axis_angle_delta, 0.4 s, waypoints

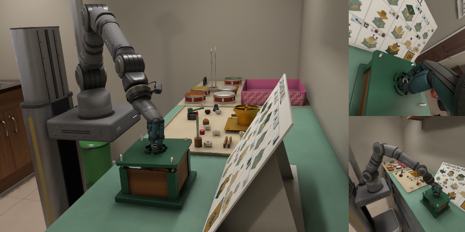R 454 -392 922, -3 -7 -100, 72 -69 3, 2, tips 13 33 105, 13 57 105, 5 38 53. Base. Camera 707 -1046 1203, -28 92 -29, 96 27 -6

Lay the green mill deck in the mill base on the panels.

position: 0.0 0.1 -1.0; rotation: -0.56 -0.25 0.79 0.2; gripper: 0.0; thumb: 0.2 3.0 -1.7; index: 0.5 -3.3 -1.7; middle: 0.0 0.0 0.0
base: 0.0 0.0 0.0
